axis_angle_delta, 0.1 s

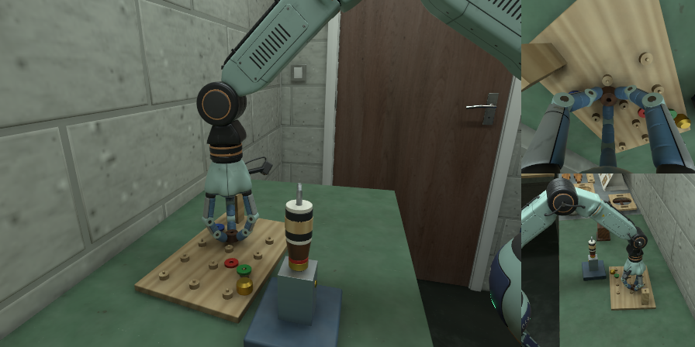R 508 218 893, -1 -1 -100, -65 76 0, 21, tips 0 -18 147, 16 10 146, -16 10 147. Base. Camera 133 633 1190, 56 -77 -30, -82 -58 -2

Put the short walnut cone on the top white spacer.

position: -0.2 0.1 2.0; rotation: -0.77 0.18 0.61 0.1; gripper: 0.6; thumb: 0.0 0.9 -0.4; index: -1.1 -0.7 -0.5; middle: 1.2 -0.7 -0.6
base: 0.0 0.0 0.0
